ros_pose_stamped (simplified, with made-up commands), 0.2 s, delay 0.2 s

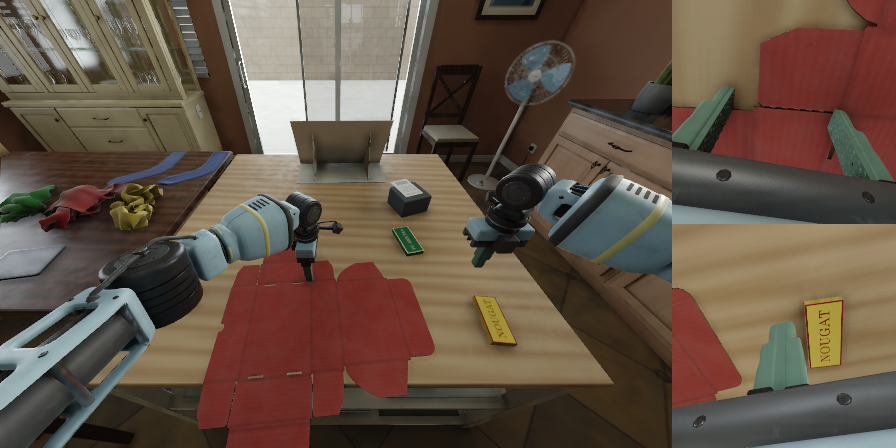R 544 -344 131, -2 -1 -100, 0 -100 1, 0. L 625 75 14, -3 -3 -100, -100 3 3, 84. Base. Head 0 42. Camera 202 -1 559, 74 0 -67, 0 -100 0
right_pose: {position: {x: 0.5439, y: -0.3437, z: 0.1308}, orientation: {x: 1.000, y: 0.000, z: -0.009, w: 0.005}}
right_gripper: {position: 0.0000}
left_pose: {position: {x: 0.6246, y: 0.0746, z: 0.0139}, orientation: {x: 0.696, y: -0.718, z: -0.002, w: 0.020}}
left_gripper: {position: 0.0839}
base: {forward: 0.0000, left: 0.0000, turn_left: 0.000}
head: {pan: 0.001, tilt: 0.733}

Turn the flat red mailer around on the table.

right_pose: {position: {x: 0.5456, y: -0.3427, z: 0.1301}, orientation: {x: 1.000, y: 0.000, z: -0.010, w: 0.006}}
left_pose: {position: {x: 0.6470, y: 0.1362, z: 0.0010}, orientation: {x: 0.799, y: -0.601, z: -0.003, w: 0.016}}
head: {pan: -0.001, tilt: 0.734}
